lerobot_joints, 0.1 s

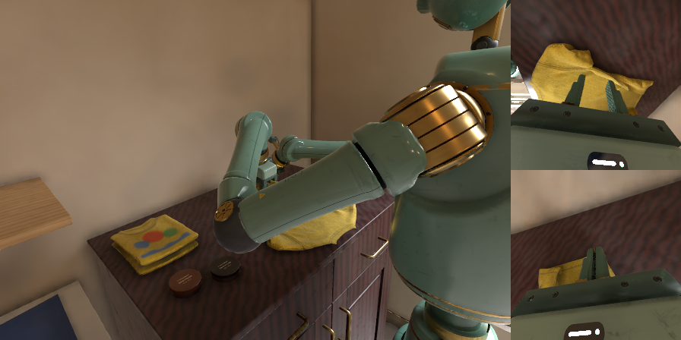R joints 56 4 -50 59 25 -66 -113, 697 -66 67, 75 4 -66, 0 -100 -7, 3. L joints 55 34 -47 108 108 -130 8, 470 165 130, 14 -14 -98, 99 -7 15, 39. Torso joints 403. Base. Camera -73 672 487, 69 -64 -35, -70 -72 -6
{"right_j1.pos": 55.6, "right_j2.pos": 4.0, "right_j3.pos": -50.0, "right_j4.pos": 59.1, "right_j5.pos": 25.3, "right_j6.pos": -65.6, "right_j7.pos": -113.2, "right_grip.pos": 3, "left_j1.pos": 55.0, "left_j2.pos": 34.4, "left_j3.pos": -47.3, "left_j4.pos": 108.2, "left_j5.pos": 107.7, "left_j6.pos": -129.9, "left_j7.pos": 7.5, "left_grip.pos": 35, "t1.pos": 402.9, "forward.pos": 0.0, "left.pos": 0.0, "turn_left.pos": 0.0}

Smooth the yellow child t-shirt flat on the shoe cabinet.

{"right_j1.pos": 56.4, "right_j2.pos": 1.8, "right_j3.pos": -50.9, "right_j4.pos": 56.4, "right_j5.pos": 23.9, "right_j6.pos": -66.0, "right_j7.pos": -112.6, "right_grip.pos": 5, "left_j1.pos": 54.9, "left_j2.pos": 34.4, "left_j3.pos": -47.3, "left_j4.pos": 108.2, "left_j5.pos": 107.7, "left_j6.pos": -129.9, "left_j7.pos": 7.5, "left_grip.pos": 35, "t1.pos": 402.9, "forward.pos": -0.1, "left.pos": 0.0, "turn_left.pos": 0.0}
